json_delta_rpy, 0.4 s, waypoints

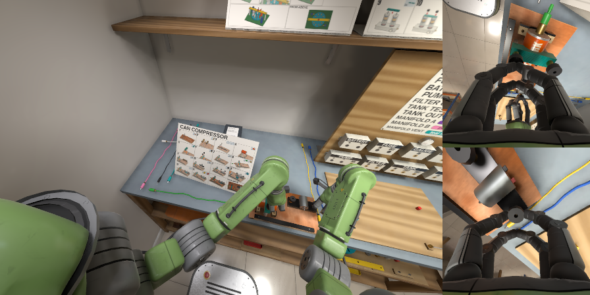R 473 -360 69, 0 0 -100, 80 -60 0, 20, tips 17 -18 146, 18 18 146, -18 5 141, -18 -5 141. L 406 -141 142, 7 -25 -97, 97 23 1, 0, tips 18 4 145, 18 -5 146, -18 -5 146, -18 5 146. Base. Camera 108 17 768, 65 15 -74, 23 -97 0

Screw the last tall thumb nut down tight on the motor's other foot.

{"right": {"position": {"x": -0.4, "y": 0.2, "z": -0.7}, "rotation": {"roll": 0.0, "pitch": 0.1, "yaw": -5.4}, "grip": 0.03, "thumb": {"thumb_x": 2.0, "thumb_y": 25.1, "thumb_z": -12.9}, "index": {"index_x": -5.0, "index_y": -36.0, "index_z": -20.0}, "middle": {"middle_x": 0.0, "middle_y": -21.0, "middle_z": -13.0}, "ring": {"ring_x": 0.0, "ring_y": 21.6, "ring_z": -13.0}}, "left": {"position": {"x": -1.4, "y": 1.0, "z": -11.6}, "rotation": {"roll": -0.1, "pitch": 0.6, "yaw": 0.0}, "thumb": {"thumb_x": 0.0, "thumb_y": -17.0, "thumb_z": -8.5}, "index": {"index_x": 0.0, "index_y": 26.8, "index_z": -14.4}, "middle": {"middle_x": 0.0, "middle_y": 23.7, "middle_z": -14.0}, "ring": {"ring_x": 0.0, "ring_y": -23.7, "ring_z": -14.0}}, "base": {"forward": -0.1, "left": 0.0, "turn_left": 0.0}}
